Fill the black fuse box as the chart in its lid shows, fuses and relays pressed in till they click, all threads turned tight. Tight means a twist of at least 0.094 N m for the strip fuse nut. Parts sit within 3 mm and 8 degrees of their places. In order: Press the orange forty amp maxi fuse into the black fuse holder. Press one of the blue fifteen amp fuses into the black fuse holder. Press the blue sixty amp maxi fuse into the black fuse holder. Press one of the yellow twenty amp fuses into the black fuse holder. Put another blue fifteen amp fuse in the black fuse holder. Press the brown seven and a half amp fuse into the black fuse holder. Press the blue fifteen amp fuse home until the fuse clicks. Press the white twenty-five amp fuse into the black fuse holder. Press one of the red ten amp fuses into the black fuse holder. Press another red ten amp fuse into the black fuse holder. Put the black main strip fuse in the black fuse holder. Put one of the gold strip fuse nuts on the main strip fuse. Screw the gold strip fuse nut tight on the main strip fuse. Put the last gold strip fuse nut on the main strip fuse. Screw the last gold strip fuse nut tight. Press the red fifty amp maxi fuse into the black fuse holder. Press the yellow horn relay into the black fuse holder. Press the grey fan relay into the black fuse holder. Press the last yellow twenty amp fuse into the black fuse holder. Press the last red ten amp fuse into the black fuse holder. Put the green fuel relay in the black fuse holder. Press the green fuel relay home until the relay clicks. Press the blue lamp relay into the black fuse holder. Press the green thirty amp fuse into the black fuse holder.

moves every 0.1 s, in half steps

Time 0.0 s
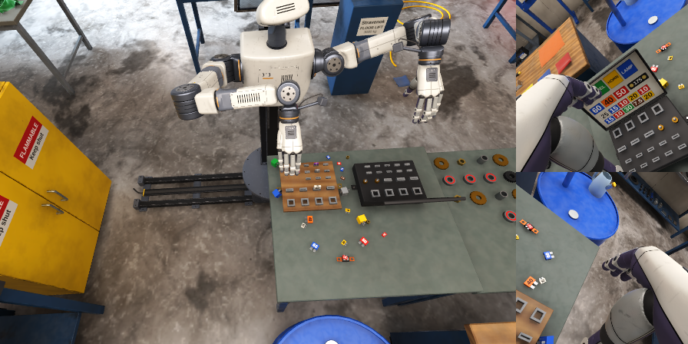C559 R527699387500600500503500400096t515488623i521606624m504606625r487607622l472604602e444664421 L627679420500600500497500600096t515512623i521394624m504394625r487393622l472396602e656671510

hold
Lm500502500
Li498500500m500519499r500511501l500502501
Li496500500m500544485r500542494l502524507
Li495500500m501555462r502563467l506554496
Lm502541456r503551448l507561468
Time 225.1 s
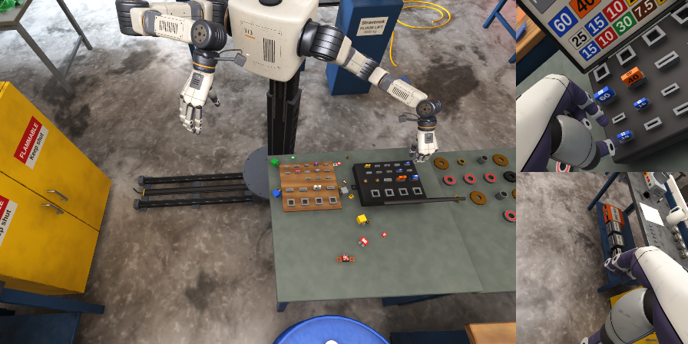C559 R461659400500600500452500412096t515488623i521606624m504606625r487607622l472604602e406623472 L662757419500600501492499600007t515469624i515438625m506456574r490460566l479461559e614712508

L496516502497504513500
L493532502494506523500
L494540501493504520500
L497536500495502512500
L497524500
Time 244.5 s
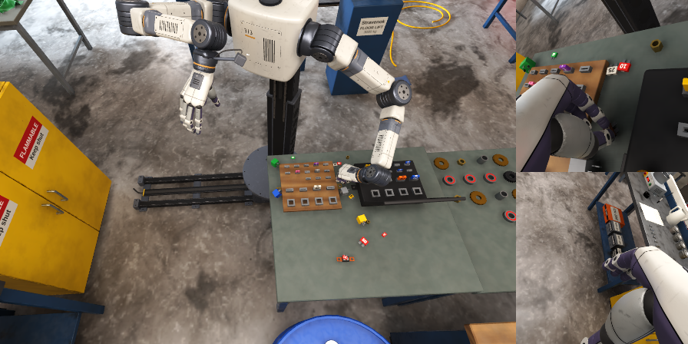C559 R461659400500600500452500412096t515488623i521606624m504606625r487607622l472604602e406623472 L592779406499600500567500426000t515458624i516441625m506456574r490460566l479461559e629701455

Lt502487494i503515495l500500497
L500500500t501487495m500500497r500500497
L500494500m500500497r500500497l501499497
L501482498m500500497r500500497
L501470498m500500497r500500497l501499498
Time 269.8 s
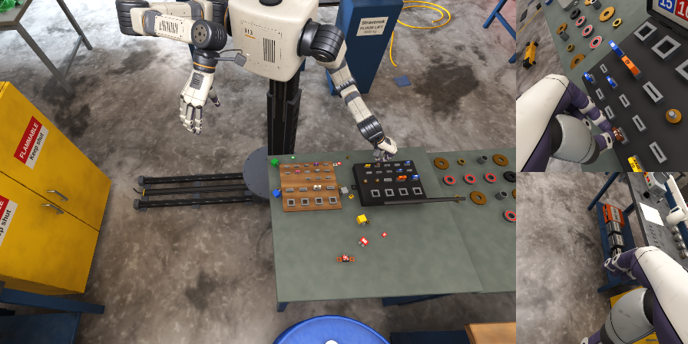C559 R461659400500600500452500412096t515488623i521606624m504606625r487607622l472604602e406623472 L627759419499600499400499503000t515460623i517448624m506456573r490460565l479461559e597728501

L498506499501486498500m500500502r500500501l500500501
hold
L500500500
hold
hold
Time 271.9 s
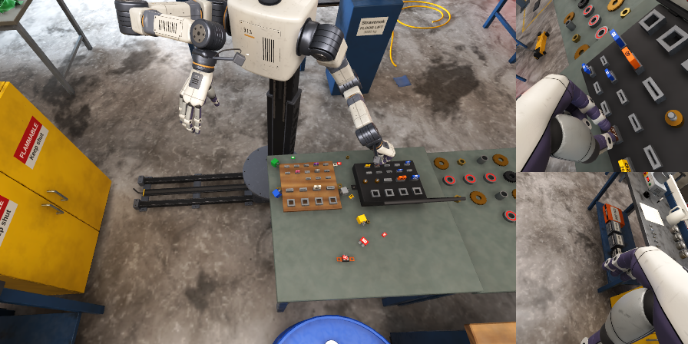C559 R460659401500600500452500412096t515488623i521606624m504606625r487607622l472604602e406623472 L628764419500600501400500497000t515462624i516444625m506456575r490460566l478461559e600726500

L499510502502500501500
L500494500498500499500
L503476500t500501500
L501462498
L500472500
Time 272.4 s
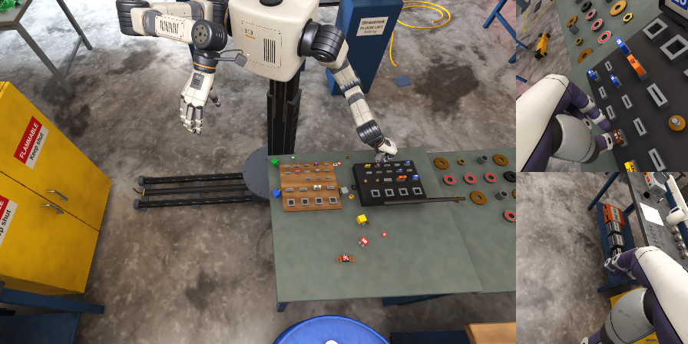C559 R461659400500600500452500412096t515488623i521606624m504606625r487607622l472604602e406623472 L628759418501600501400501497000t515462624i516444626m506456575r490460566l478461559e601726500

L497488500
hold
hold
hold
Le470518496
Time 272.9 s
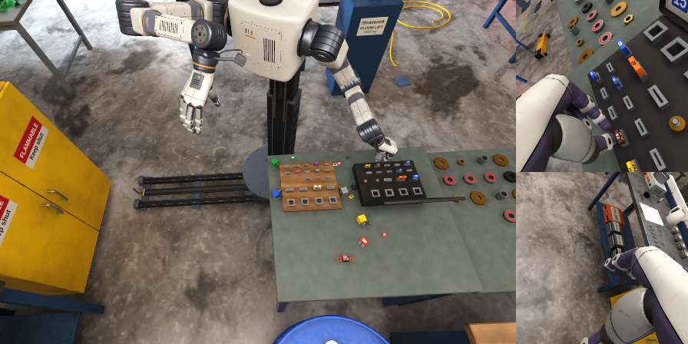C559 R461659400500600500452500412096t515488623i521606624m504606625r487607622l472604602e406623472 L628759418501600501400501497000t515463624i516444626m506456575r490460566l478461559e601726500

L500500500e435538490
L500500500e416544482
Le414540478
Le412536471
Le413532467
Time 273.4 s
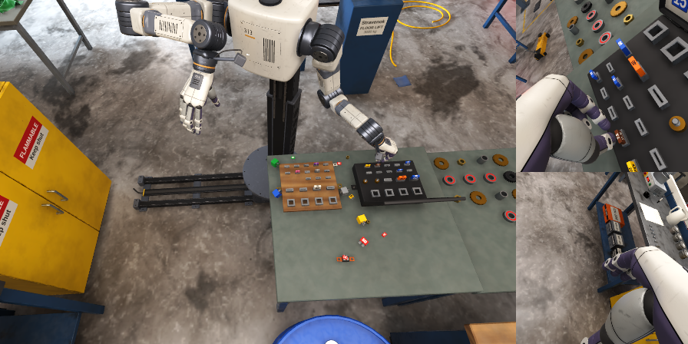C559 R461659400500600500452500412096t515488623i521606624m504606625r487607622l472604602e406623472 L628759418500600501400500497000t515463624i516444626m506456575r490460566l478461559e581736494

Le429522470
hold
hold
hold
L503500500t500501500i500499500
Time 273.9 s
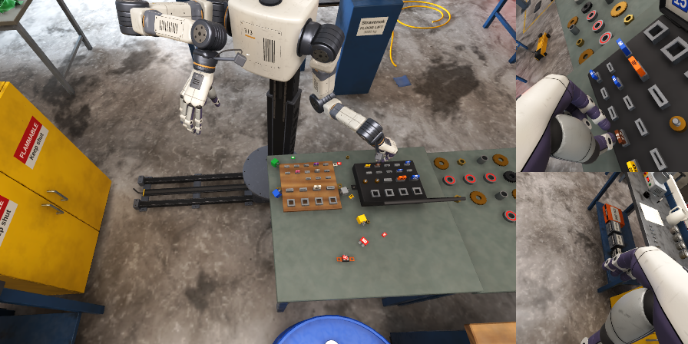C559 R461659400500600500452500412096t515488623i521606624m504606625r487607622l472604602e406623472 L628759418501600501400501497000t515463624i516444626m506456575r490460566l478461559e572739490

L508500499500510500500t500506500i499494500
L518498500497524500500t500506500
L530496502497540500500
L541496503497550500500
L547496503498558499500
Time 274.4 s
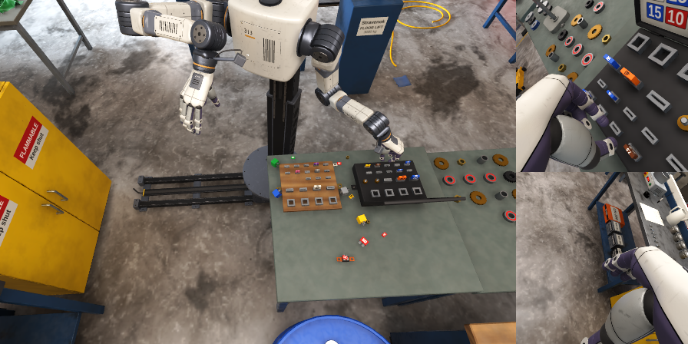C559 R461659400500600500452500412096t515488623i521606624m504606625r487607622l472604602e406623472 L634758418500600499403500523006t515468624i515438626m506456575r490460566l478461559e579735498

L550496503498562499500
L550496500497562500500
L548496501497562500500
L548494501496562499500
L550494503496562499500
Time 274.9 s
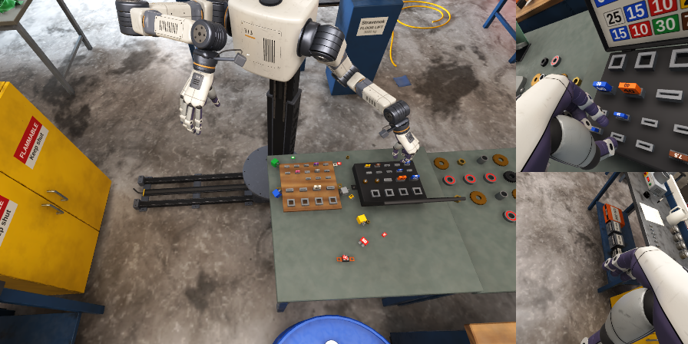C559 R461659400500600500452500412096t515488623i521606624m504606625r487607622l472604602e406623472 L648757419500600498435502576006t515469624i515438626m506456575r490460566l478461559e598722513

L550496503496562499500
L548496501497562497500e568438512
L548496501497560497500e549464491
L547498500497554497500e530490473
L534508500497542497500e517502470
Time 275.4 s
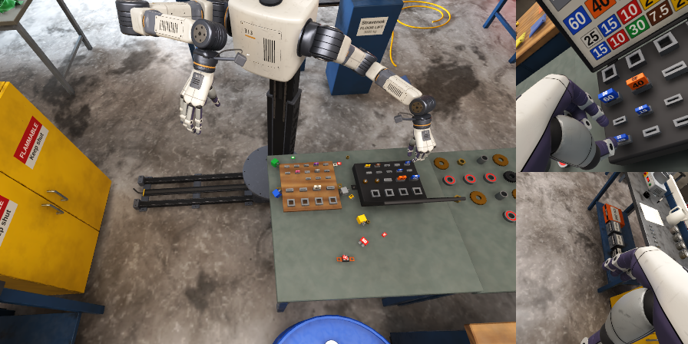C559 R461659400500600500452500412096t515488623i521606624m504606625r487607622l472604602e406623472 L661756419500600495483505598006t515469624i515438626m506456575r490460566l478461560e613709515

L518516500498528499500e511504478
L507514501500514500500
hold
hold
hold
hold
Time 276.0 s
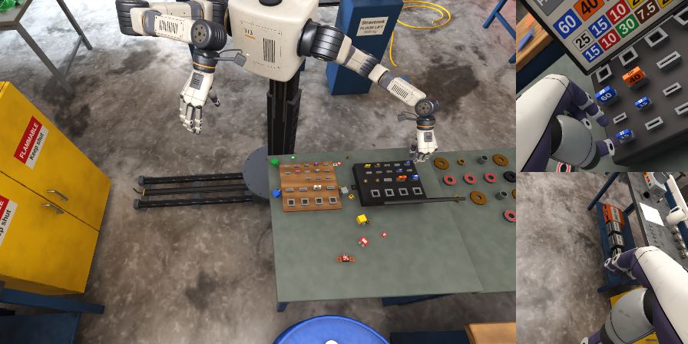C559 R461659400500600500452500412096t515488623i521606624m504606625r487607622l472604602e406623472 L662758419500600495492505600006t515469624i515438626m506456575r490460566l478461559e615709511

L493516499500498500500
L486530498
L487534500500498500500
L494528501
L497516500
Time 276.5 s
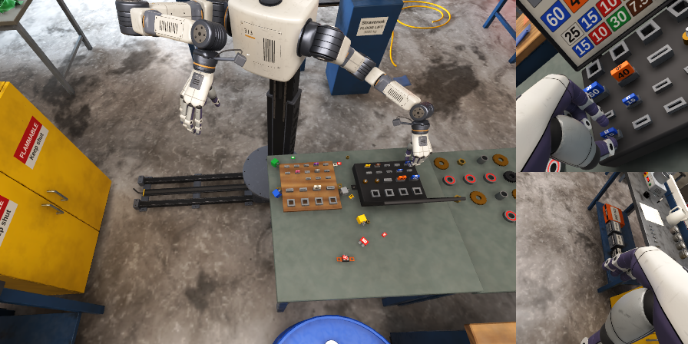C559 R461659400500600500452500412096t515488623i521606624m504606625r487607622l472604602e406623472 L660765419500600495491505599006t515469624i515438626m506456575r490460566l478461560e612712511

L500506500
hold
Lt500495500i501505500
hold
Lt500495500i501506500
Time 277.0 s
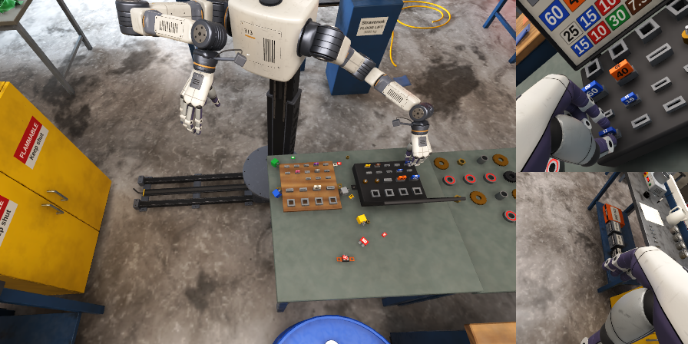C559 R461659400500600500452500412096t515488623i521606624m504606625r487607622l472604602e406623472 L660765419500600495491505599000t515465624i516442626m506456575r490460566l478461559e612712511

Lt500495500i500506500
Lt500495500i500506500
Lt500497500
L500500500t501496498i501506497m500500499
Lt501491496i502511495m500500497r500500498l501500498
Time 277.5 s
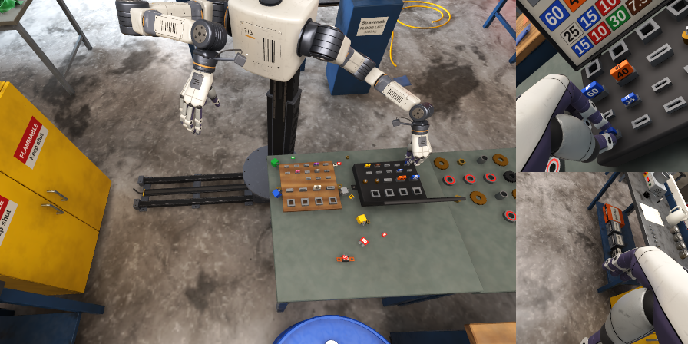C559 R461659400500600500452500412096t515488623i521606624m504606625r487607622l472604602e406623472 L660765419500600495491505599000t515464625i516447626m506456574r490460566l478461559e612712511

Lt502486494i503513494r500500497
Lt502484494i502510495m500500497l501500497
Lm500500497r500500497
Lt501487496m500500497r500500497l501500497
Li502513495m500500497r500500497
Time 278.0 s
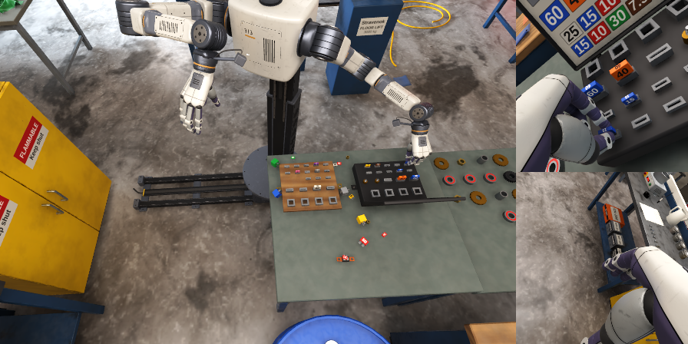C559 R461659400500600500452500412096t515488623i521606624m504606625r487607622l472604602e406623472 L660765419500600495491505599000t515461624i517446625m506456569r490460561l479461555e612712511

hold
L503506503t502489496m500500497r500499497l500500498
L505510504503502500500
Lm500500497l500499498
hold
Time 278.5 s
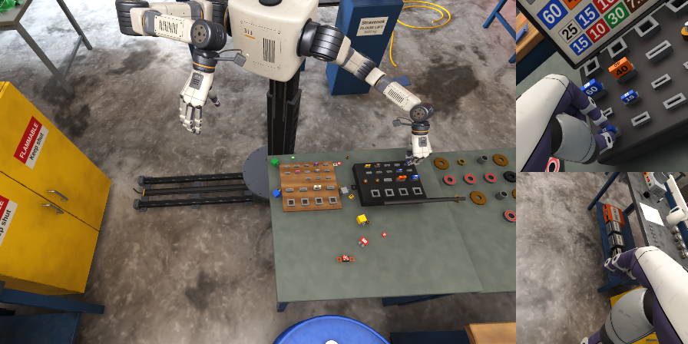C559 R461659400500600500452500412096t515488623i521606624m504606625r487607622l472604602e406623472 L661766419500600496492504600000t515461624i517446626m506456565r490459558l479460552e612712511

Lm500499497r499499498l500499499
hold
Lt502487496i502516494r500499499l500499499
L506508502t502485495i502517493r500498499l500499499
L510510503
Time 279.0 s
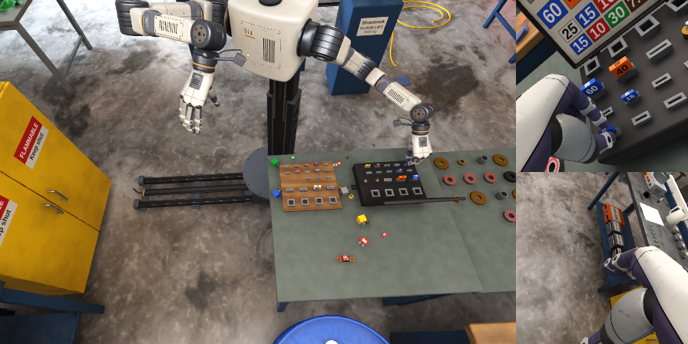C559 R461659400500600500452500412096t515488623i521606624m504606625r487607622l472604602e406623472 L661766419500600495492505600000t515461624i516446626m506455563r490458556l478459551e613712510

L507510504t502485494
Li503517493
L500508503502500501500
L495508503
L495508503
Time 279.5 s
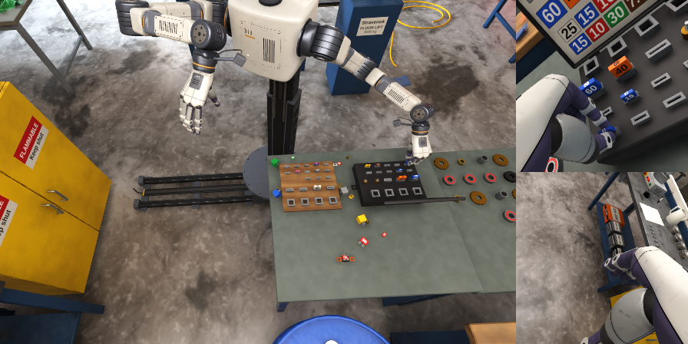C559 R461659400500600500452500412096t515488623i521606624m504606625r487607622l472604602e406623472 L661766420500600495492505600000t515461624i516446626m506455563r490457556l478459551e613712510

hold
L497508503
hold
hold
L500502503500500500500t502487495
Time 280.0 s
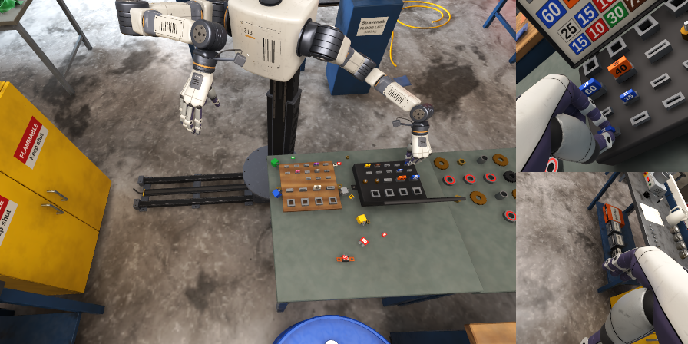C559 R461659400500600500452500412096t515488623i521606624m504606625r487607622l472604602e406623472 L660767419500600495492505600000t515461624i516446626m506455563r490457556l478459551e612712510

L502498501t502490496i502512495
L503498500t501496499i501504499
L500498500t500501500i500499500
Lt500503500i500497500
Lt499504500i499495500
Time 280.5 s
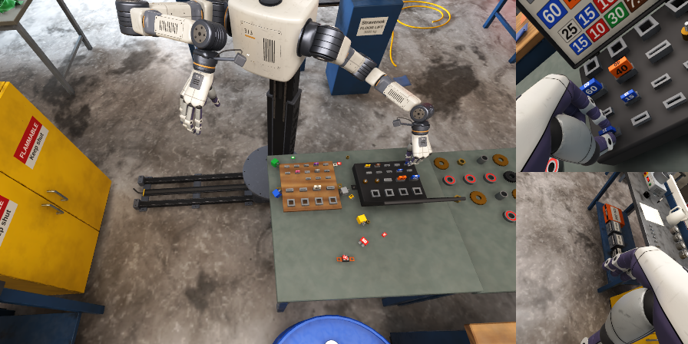C559 R461659400500600500452500412096t515488623i521606624m504606625r487607622l472604602e406623472 L661766420500600495492505600000t515463624i516443626m506455563r490457556l478459551e612712511

Lt500507500i499492499m500501505r500502504l500500503
Lt500505500m500501504r500501504l500501503
Li499497500m500501507r500502507l501502506
L500496500l500501503
L500484500498496499500i500501500m500499504r500500504l500500503
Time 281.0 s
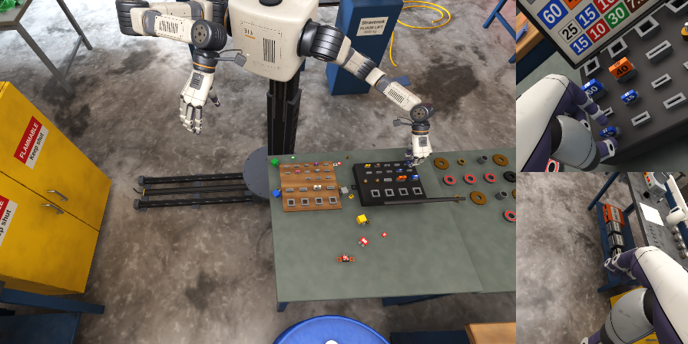C559 R461659400500600500452500412096t515488623i521606624m504606625r487607622l472604602e406623472 L661766420500600495492504600007t515469624i515437626m506457570r490460563l478460556e613712511

L500474500500488500500m500499503r500500502l500500502
L500478500502470501500m500500502r500500502
L500490500502452501500t500497500i500504500m500501503r500501502l501501502
L498496499500442503500
L498494499502438504500i501505500r500500501e455544486
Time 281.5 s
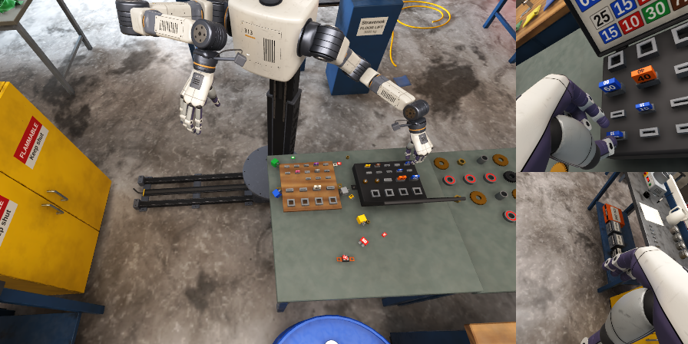C559 R461659400500600500452500412096t515488623i521606624m504606625r487607622l472604602e406623472 L661761420500600496455504589002t515466624i516441625m507457574r490460566l479461559e608715513

L500494497503436503500t500497500i501504500
L500496497503436500500i500503500
L501496498503436500500t500497500
L500494500503436503500t500499500i500502499
L498494499503436503500t500495499i501507498m500500499r500500498l500500499
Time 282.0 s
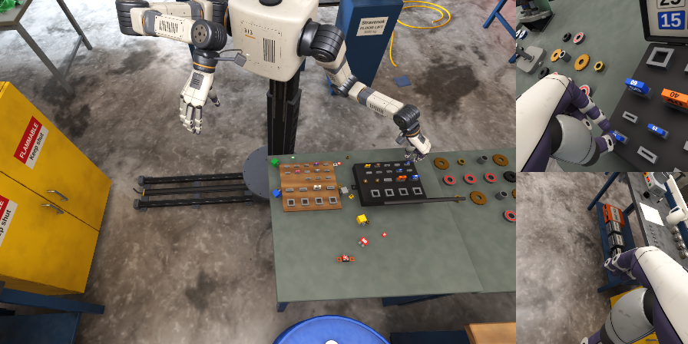C559 R461659400500600500452500412096t515488623i521606624m504606625r487607622l472604602e406623472 L661760419500600498413501549000t515463624i516445625m507457574r490460566l479461559e596728502

L498496499503436500500t500499500i500502500m499500500r500500499l500500501
L498496499503438500500t501495498i501505498m500500498r500500499l500500499
L498496499504442501500t500502501i500497501m500500501r500500501l500500501
L501502498504454501500t499501501i499496501
L501508498503468500500t499501501
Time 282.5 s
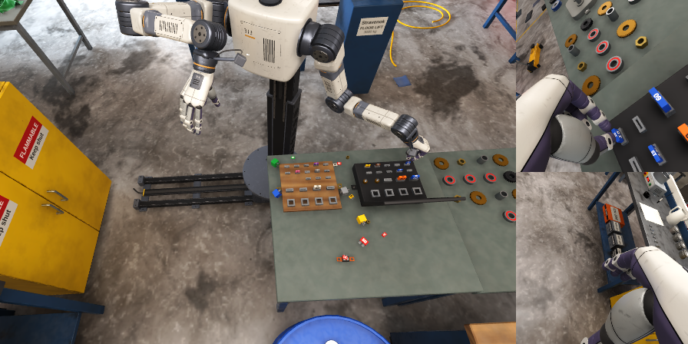C559 R461659400500600500452500412096t515488623i521606624m504606625r487607622l472604602e406623472 L661759419500600500400500501000t515463624i516445625m506457574r490460566l478461560e589735486

L500508500
L500504500500496500500
hold
hold
L500514500502500501500
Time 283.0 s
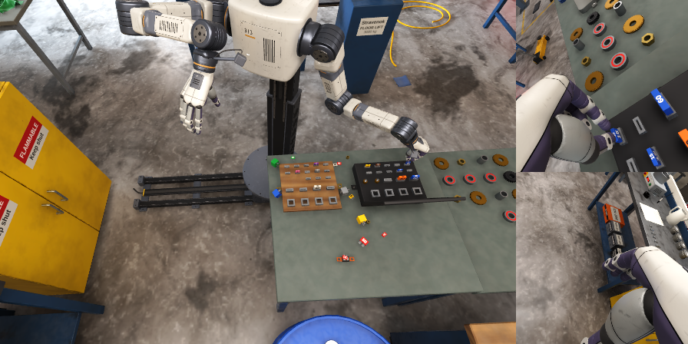C559 R461659400500600500452500412096t515488623i521606624m504606625r487607622l472604602e406623472 L661760419500600500400500497000t515462624i516444626m506457575r490460566l478461560e589735484

L500530500
L499536502502500504500
L497534503503500505500
L495542503505500507500
L493548505506500508500
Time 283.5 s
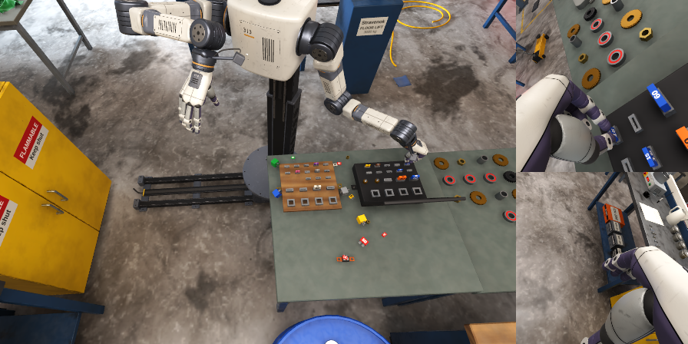C559 R460659401500600500452500412096t515488623i521606624m504606625r487607622l472604602e406623472 L661764419499600501400499497000t515463624i516445625m506457575r490460566l478461560e588735483

L493550505
Lt501500500
hold
hold
L495528503502500504500t501499500i500498501
L496506502497500500500t500496499i500501500m500500499e496500515
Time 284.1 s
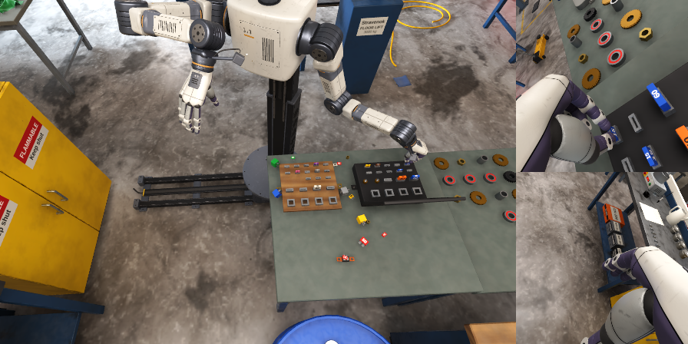C559 R460659401500600500452500412096t515488623i521606624m504606625r487607622l472604602e406623472 L661764419500600501400500497000t515462624i516444625m506457575r490460566l478461560e588736483

L499484502t501492498i501507498m500500497r500500498l501499498
L500464500500500500500t501490497i502511496r500500497
L500464500t500503501i500499500m500500501r500500501l501500500
Lr500500502l500501501
Li499497501
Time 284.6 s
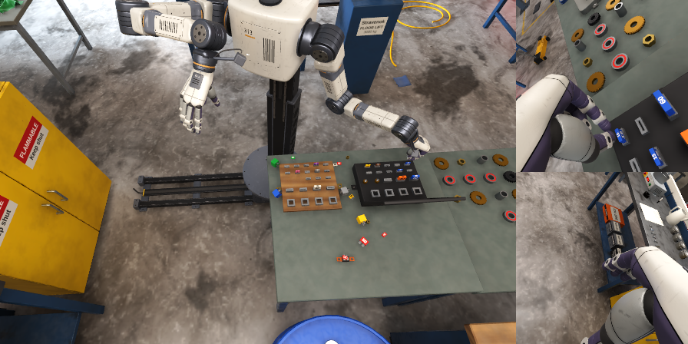C559 R461659400500600500452500412096t515488623i521606624m504606625r487607622l472604602e406623472 L660759420500600500400500497000t515461624i516445625m506457574r490460566l479461559e589735484

hold
hold
hold
L500492500498512499500t500504500i500497500
L497482500498526499500
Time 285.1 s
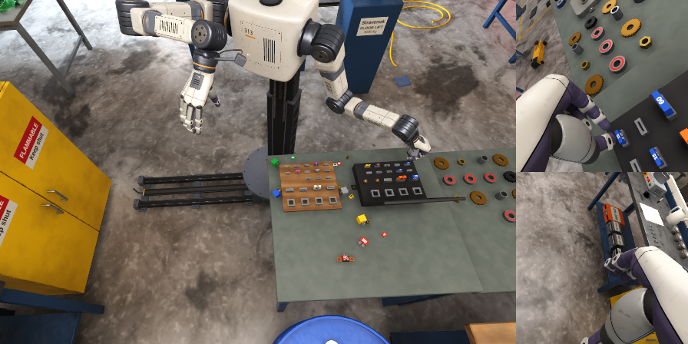C559 R461659400500600500452500412096t515488623i521606624m504606625r487607622l472604602e406623472 L661758419501600500400501504000t515464624i516443626m506457574r490460566l479461559e590735485

L495476503497544500500
L492474504497556500500
L486478504498564499500
L476486504498566499500
L468496507498566499500
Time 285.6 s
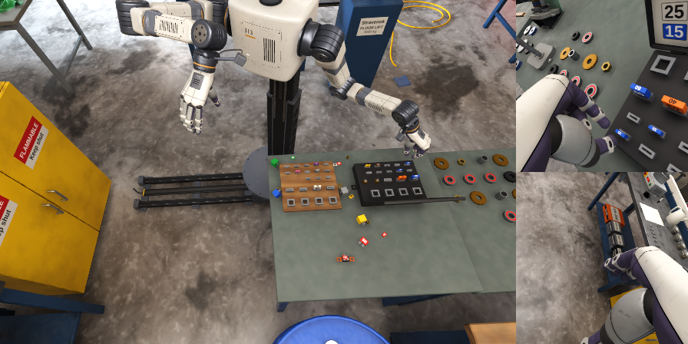C559 R461659400500600500452500412096t515488623i521606624m504606625r487607622l472604602e406623472 L657752420501600499416501555002t515466624i516441626m506457574r490460566l479461559e594729500

L462504508497566500500
L458510507497566500500
L458510507497568500500
L458510507497568497500
L458512507497566497500
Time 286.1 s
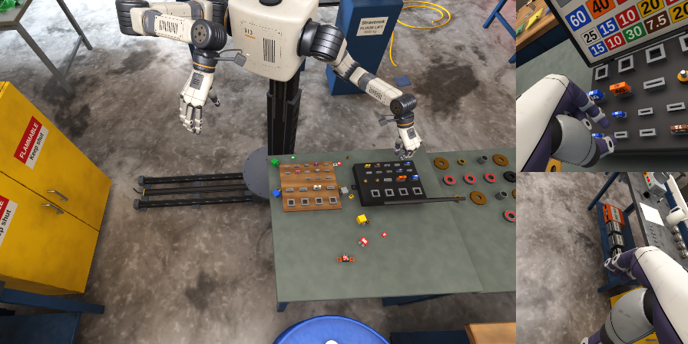C559 R461659400500600500452500412096t515488623i521606624m504606625r487607622l472604602e406623472 L645754421501600497463504593002t515466624i516441626m506457574r490460566l479461559e599719517

L458512507498566499500
L457510508498568499500
L458510507498566499500
L458512507498566499500
L458512507497566497500
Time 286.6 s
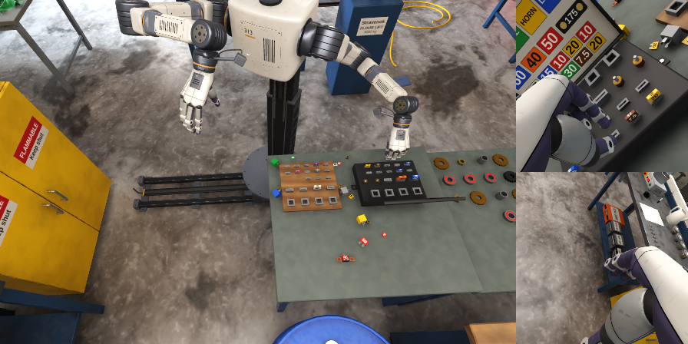C559 R461659400500600500452500412096t515488623i521606624m504606625r487607622l472604602e406623472 L634757423501600495524505597002t515466624i516441626m506457574r490460566l479461559e607708522

L458510507498566496500e526488488
L458510507498568496500e515506476
L458510507498566496500e509516471
L458510507498566496500e516506472
L458510507499566494500e529494472
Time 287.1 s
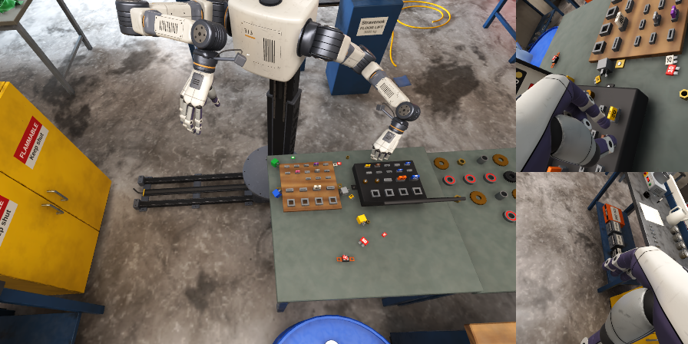C559 R461659400500600500452500412096t515488623i521606624m504606625r487607622l472604602e406623472 L623760425501600492576504565002t515466624i516441626m506457574r490460566l479461559e612708517

L458510507499566494500e531492469
L458510507499566494500e515510463
L458508507499566494500e512512461
L459510505499566494500
L458510507499566494500
